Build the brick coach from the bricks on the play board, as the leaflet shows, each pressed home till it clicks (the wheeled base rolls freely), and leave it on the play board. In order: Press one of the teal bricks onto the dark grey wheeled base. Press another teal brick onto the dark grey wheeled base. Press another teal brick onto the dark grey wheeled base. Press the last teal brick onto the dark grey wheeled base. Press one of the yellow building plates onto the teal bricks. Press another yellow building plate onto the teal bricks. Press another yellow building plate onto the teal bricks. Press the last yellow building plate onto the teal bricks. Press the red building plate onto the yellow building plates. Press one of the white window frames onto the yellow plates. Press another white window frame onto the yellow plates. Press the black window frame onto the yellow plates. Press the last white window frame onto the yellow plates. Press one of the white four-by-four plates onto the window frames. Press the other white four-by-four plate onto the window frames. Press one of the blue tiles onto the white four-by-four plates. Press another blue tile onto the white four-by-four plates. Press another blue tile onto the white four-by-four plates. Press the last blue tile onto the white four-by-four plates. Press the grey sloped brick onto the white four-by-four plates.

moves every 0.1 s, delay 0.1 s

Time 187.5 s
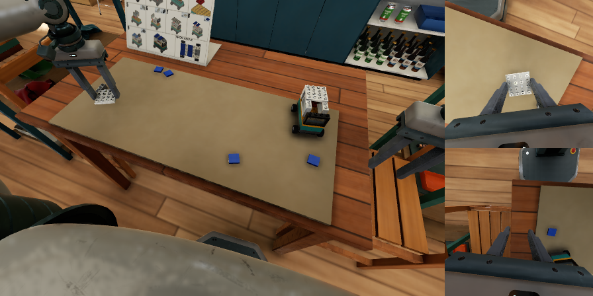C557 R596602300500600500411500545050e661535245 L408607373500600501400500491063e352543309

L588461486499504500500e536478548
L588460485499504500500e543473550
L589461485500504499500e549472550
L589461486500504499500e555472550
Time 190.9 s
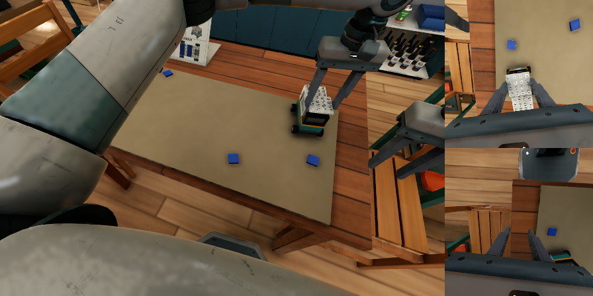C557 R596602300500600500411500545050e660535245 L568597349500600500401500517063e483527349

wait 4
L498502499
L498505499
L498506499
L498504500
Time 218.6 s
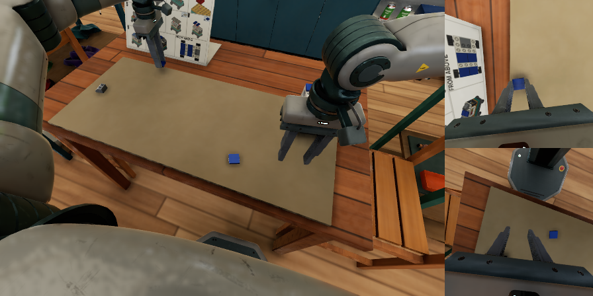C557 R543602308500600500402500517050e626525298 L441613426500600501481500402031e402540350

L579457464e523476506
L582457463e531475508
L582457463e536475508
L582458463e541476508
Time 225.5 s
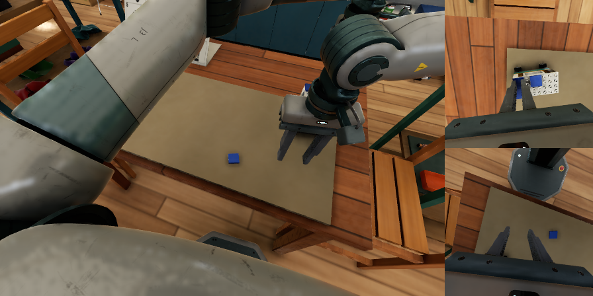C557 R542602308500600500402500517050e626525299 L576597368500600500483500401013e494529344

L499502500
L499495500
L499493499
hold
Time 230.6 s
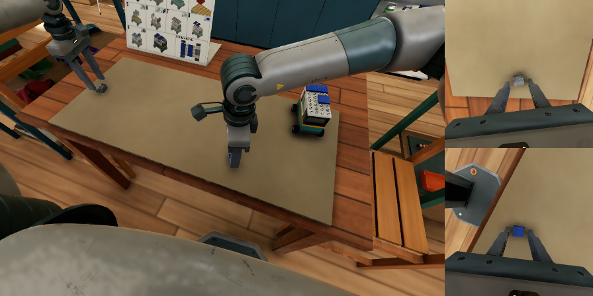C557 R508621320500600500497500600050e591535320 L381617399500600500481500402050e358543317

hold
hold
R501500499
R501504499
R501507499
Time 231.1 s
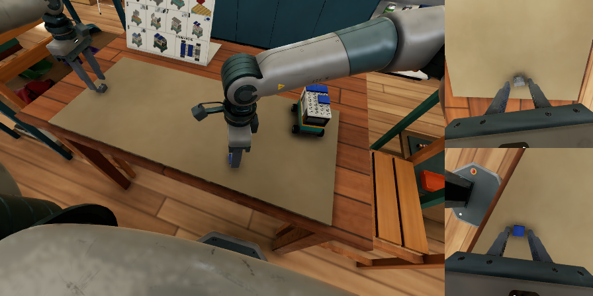C557 R508622320500600500497500600050e591535320 L382617399500600500481500402050e358543317

R501508499
hold
hold
R500500499500500500460
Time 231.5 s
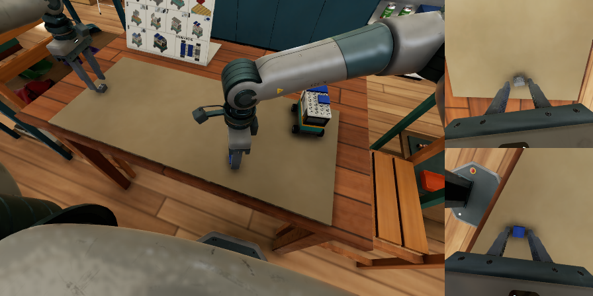C557 R508624320500600500497500600050e591536320 L382617399500600500481500402050e358543317

R500500498500500500460
R500500498500500500460
R500500499500500500490
R501500499500500500490
R501500499500500500490
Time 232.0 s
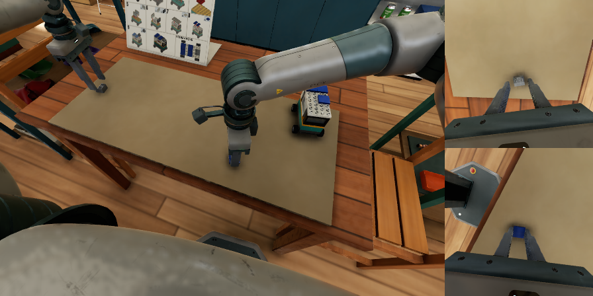C557 R508624320500600500497500600031e590536320 L382617399500600500481500402050e358543317

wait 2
R501498499
R502492500e501493499
R505483502500501500500e505488497
R516467509500502500500e517477491
R528452517500503500500e530469484
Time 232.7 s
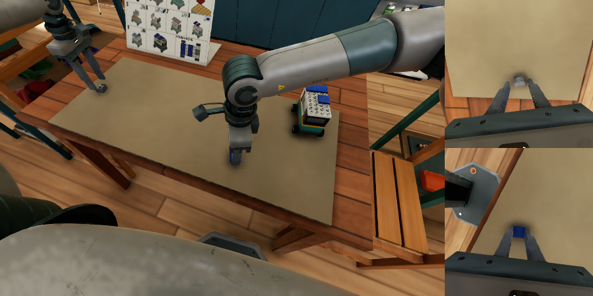C557 R510620321500600500498500600031e592533319 L382618399500600500481500402050e358543317

R543440526500504500500
R552435532500505500500
R558435535500506500500
R560439536500506500500
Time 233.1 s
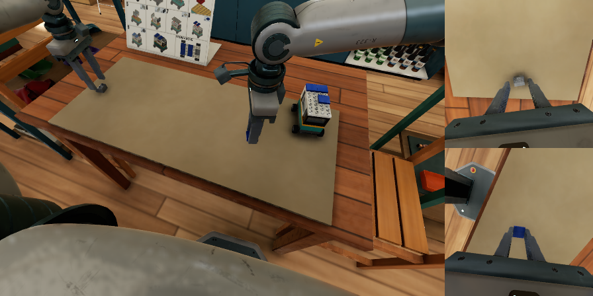C557 R524600331500600500503500600031e606522311 L382617399500600500481500402050e358543317

R561453537500506500500
R561468538500506500500
R561484538500506499500
R561495538501506499500e526505483
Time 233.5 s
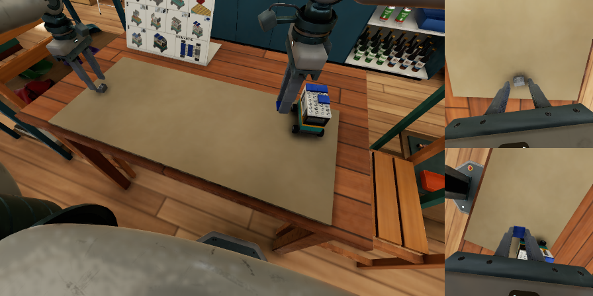C557 R544588343499600499510501600031e619519302 L382617399500600500481500402050e358543317

R560509536501506499500
R557518534501506499500
R547521527
R534518520501503500500
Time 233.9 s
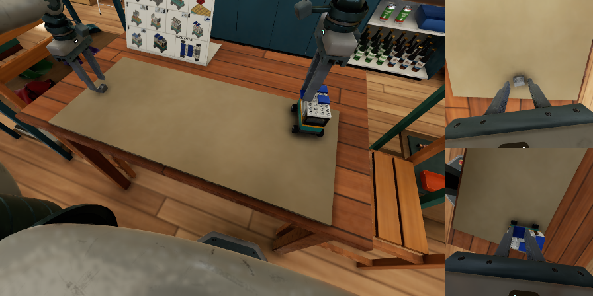C557 R561592354500600499516501599031e625523298 L381617399500600500481500402050e358543317

R520511511501502500500
hold
hold
hold
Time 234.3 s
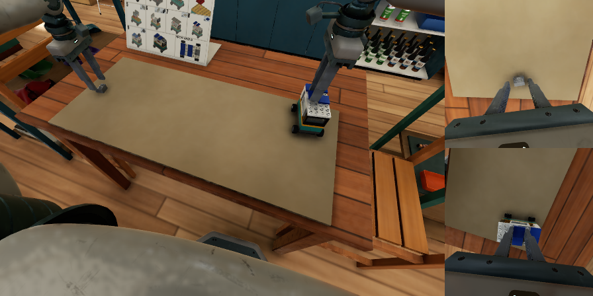C557 R566595357500600500518500598031e627525297 L381618399500600500481500402050e358543317

hold
hold
R501499499
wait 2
R500502499
R500505499
R500506499
R500505499
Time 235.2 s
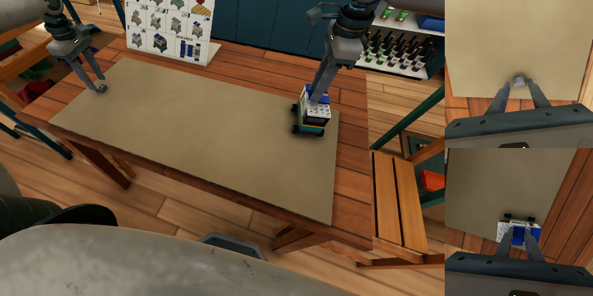C557 R566596358500600500518500598031e627526297 L381618399500600500481500402050e358543317

R501502499
R502501499
R502501499
hold
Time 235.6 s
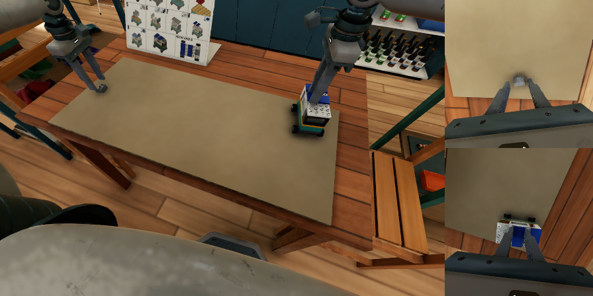C557 R567597358500600500518500598031e628527297 L381618399500600500481500402050e358543317

R501501499
R501500499500500500510
R501500499500500500509
hold
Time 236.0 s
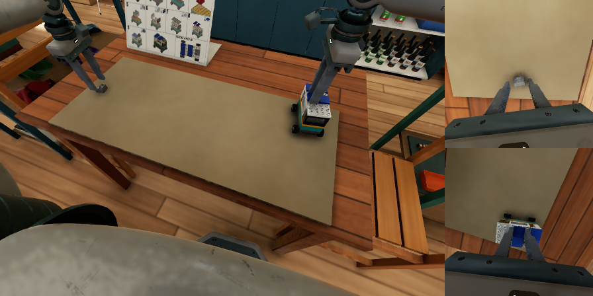C557 R567598358500600500518500598041e628527298 L381618399500600500481500402050e358543317

hold
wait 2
R500497498
R500493498
R500488498
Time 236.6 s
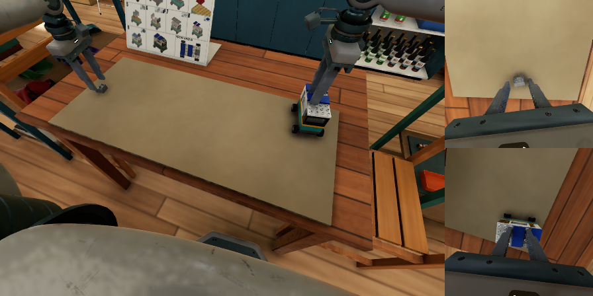C557 R567597358500600500518500598040e627527297 L381618399500600500481500402050e358543317

hold
R501493499500500500473
hold
R501500499
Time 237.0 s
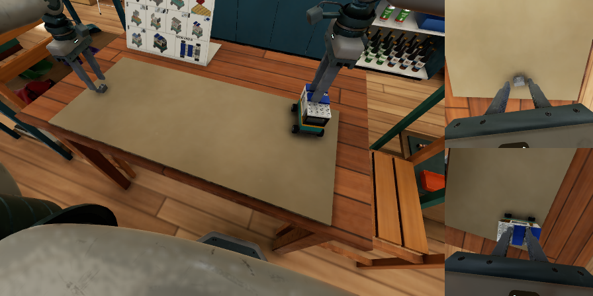C557 R567595358500600500518500598023e627526297 L381618399500600500481500402050e358543317

R501503499
R500506499
R500509499
R500511499
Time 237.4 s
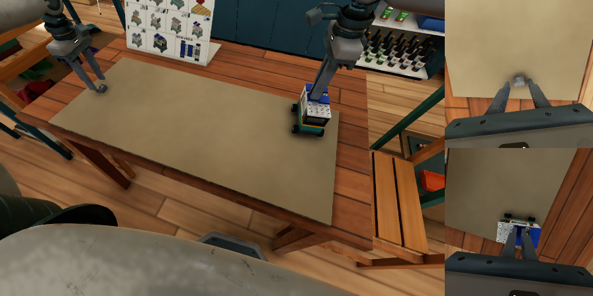C557 R567596358500600500518500598013e627526298 L381618399500600500481500402050e358543317

R501512499
R501513498
hold
hold
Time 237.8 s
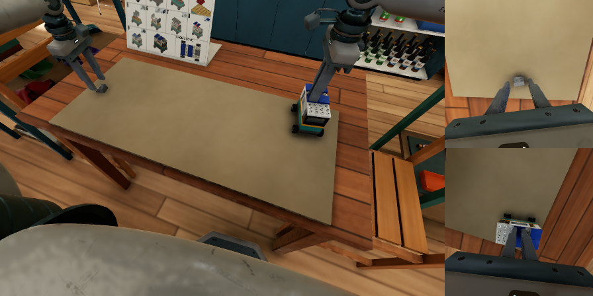C557 R567598358500600501518500598013e628527298 L382618399500600500481500402050e358543317

R501502499
R501494499
R501493499
hold
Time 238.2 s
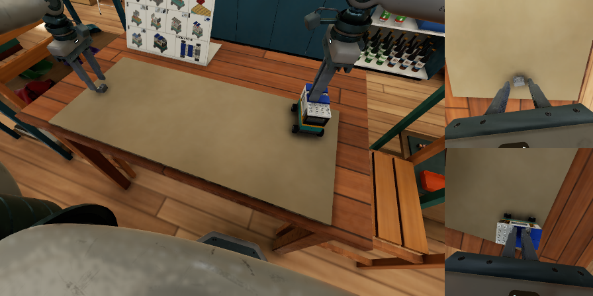C557 R567597358500600500518500598013e627527298 L382618399500600500481500402050e358543317

hold
hold
hold
hold
R508492493500497500524e504495495 L501508498
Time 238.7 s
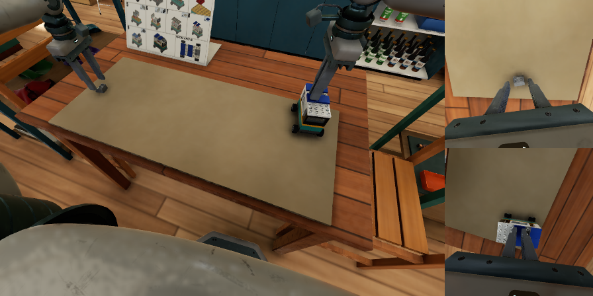C557 R567596358500600500518500598013e627526297 L381617399500600500481500402050e358543317

R518485487500493500540e513493486 L501516497
R535478475500487500540e527491471 L501517497
R551477464500481500515e538494458 L501511498
R563488456500477500500e547503447
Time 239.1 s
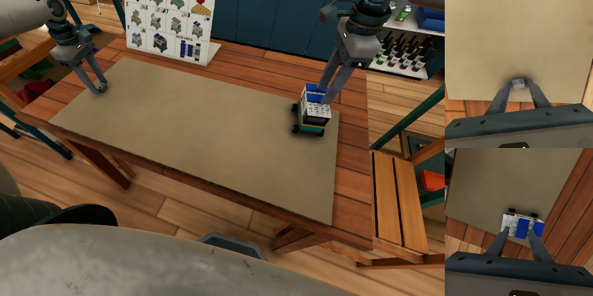C557 R575591352500600500506500600060e635524290 L382622398500600500481500402050e358544317

R569502451500475500500e550512440 L501501499500500500460
R572518450500474500500e549521436 L501499499500500500460
R572526449500473500500 L501500499500500500469
R570528451499474500500
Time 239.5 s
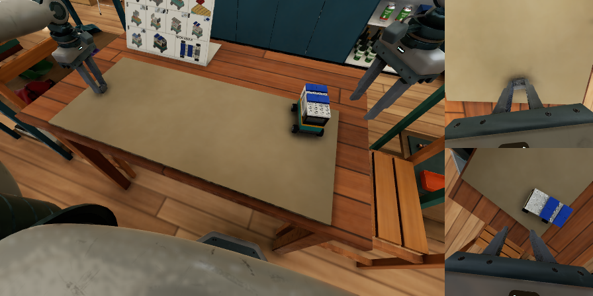C557 R598594337500600501477499597060e651529269 L382623399500600500481500402030e358544317

R566526453499475499500 L500499499
R554521462499480499500 L500496499
R539514471500485499500 L501491499500499500500
R523507483 L509482497500498500500
